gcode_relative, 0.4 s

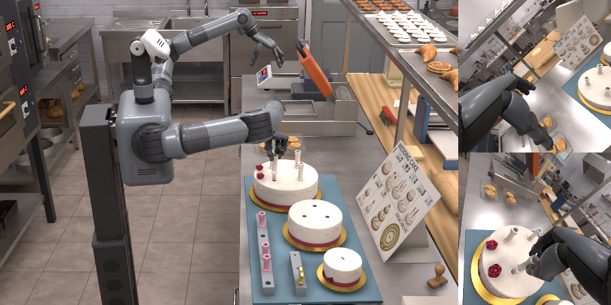R 517 160 220, 2 -1 -100, 79 61 1, 16, tips 17 30 124, 25 63 125, 6 62 125, -14 43 56. L 544 512 480, 0 0 -100, -96 27 0, 96, tips 17 13 122, 29 -106 123, 6 -107 125, -18 -107 121. Base. Camera 148 -1612 1138, 10 89 -45, 99 -12 -2

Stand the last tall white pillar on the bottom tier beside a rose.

T1 G91 G1 X1.3 Y0.3 Z-14.5 A0.0 B0.0 C0.0 S0.9
